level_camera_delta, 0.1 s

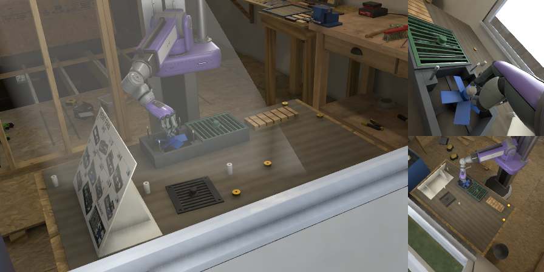R -184 770 1469, 11 99 -8, 86 -14 -49, 13, tips 14 31 121, 23 61 123, 6 57 123, -8 29 64, -17 31 56. Base. Camera 870, -3 48 88, 100 7 0

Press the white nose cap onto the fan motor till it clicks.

R499501499500500500487t502517494i498492498m499491496r499500498l501500501 B500500500
